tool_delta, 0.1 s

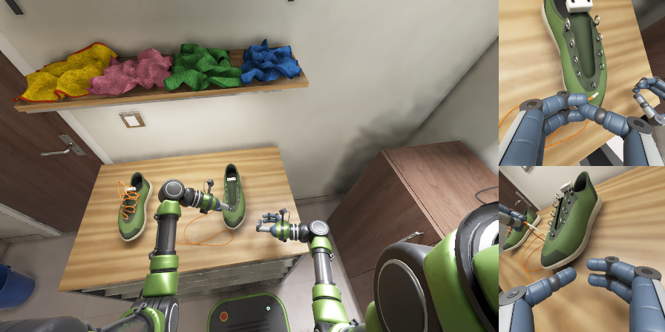R 48 839 344, -67 50 55, 74 42 53, 13, tips 0 -16 129, 12 14 131, -12 15 130. L -112 785 374, 36 90 25, 91 -28 -31, 0, tips 0 4 128, 12 -1 130, -12 0 130. Base. Camera 1785, 0 80 60, 100 0 0

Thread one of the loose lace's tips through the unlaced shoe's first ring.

R500500500500500500499t500500500i500500500m500500500 L500501498487506497500t500490494i500509494m500508495 B500500500
